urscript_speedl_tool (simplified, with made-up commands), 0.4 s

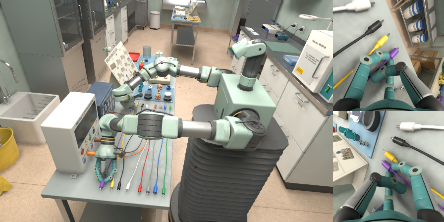R -172 746 1101, 16 72 68, -16 70 -70, 23, tips 0 28 102, 14 8 146, -12 8 146. L -214 751 525, -2 72 -69, -2 -69 -72, 15, tips 0 -28 103, 10 0 145, -9 0 144. Base. Camera 1614, 4 58 81, 100 -7 0

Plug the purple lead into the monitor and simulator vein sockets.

right: speedl(in_tool([0.001, -0.001, 0.000, 0.00, 0.00, 0.00]), a=5)
right: rq_move(195)
right: set_thumb([0.000, 0.000, 0.000])
right: set_index([0.000, 0.000, 0.000])
right: set_middle([0.000, 0.000, 0.000])
left: speedl(in_tool([0.001, 0.000, -0.001, 0.00, 0.00, 0.00]), a=5)
left: rq_move(255)
left: set_thumb([0.000, 0.000, 0.000])
left: set_index([0.001, -0.002, 0.001])
left: set_middle([0.000, 0.000, 0.000])
set_base([0.000, 0.000, 0.000])
